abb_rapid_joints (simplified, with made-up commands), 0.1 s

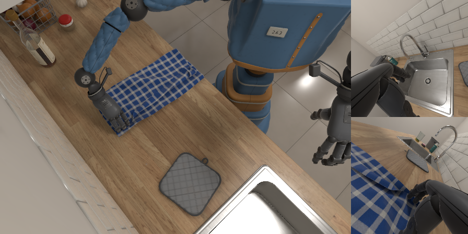R joints 59 78 -86 50 150 -62 -99, 402 -639 19, 4 3 -100, 71 70 5, 80, tips 16 -5 123, 28 92 125, 6 91 124, -17 94 121. L joints 102 5 -71 78 59 -98 66, 563 -27 365, 1 0 -100, -100 0 -1, 96, tips 17 13 122, 29 -105 124, 6 -107 125, -18 -107 121. Torso joints 449. Camera 784 -379 990, -38 -2 -92, -6 100 0
T_ROB_R: MoveAbsJ [59.1,78.3,-86.3,49.7,149.9,-61.9,-98.7], v10, fine, tool0;
T_ROB_R: g_MoveTo 79.9;
T_ROB_R: Set_thumb [16.4,-4.6,123.3];
T_ROB_R: Set_index [27.7,92.3,124.7];
T_ROB_R: Set_middle [5.6,91.3,124.0];
T_ROB_R: Set_ring [-16.8,94.0,120.8];
T_ROB_L: MoveAbsJ [102.5,5.2,-71.4,77.6,59.5,-97.7,65.5], v10, fine, tool0;
T_ROB_L: g_MoveTo 96.0;
T_ROB_L: Set_thumb [16.8,12.7,121.6];
T_ROB_L: Set_index [28.9,-104.9,123.9];
T_ROB_L: Set_middle [5.6,-107.0,124.9];
T_ROB_L: Set_ring [-18.0,-107.1,121.4];
Set_torso [449.1];

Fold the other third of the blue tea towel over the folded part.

T_ROB_R: MoveAbsJ [59.8,79.2,-85.9,51.2,149.1,-62.1,-97.6], v60, fine, tool0;
T_ROB_R: g_MoveTo 93.8;
T_ROB_R: Set_thumb [17.4,-10.6,122.3];
T_ROB_R: Set_index [28.7,99.3,124.7];
T_ROB_R: Set_middle [5.6,102.3,124.0];
T_ROB_R: Set_ring [-16.8,98.0,120.8];
T_ROB_L: MoveAbsJ [102.5,5.3,-71.4,77.6,59.5,-97.7,65.5], v10, fine, tool0;
T_ROB_L: Set_thumb [16.7,12.7,121.6];
T_ROB_L: Set_index [29.0,-106.6,123.6];
T_ROB_L: Set_middle [5.6,-106.6,124.8];
T_ROB_L: Set_ring [-18.3,-106.5,121.5];
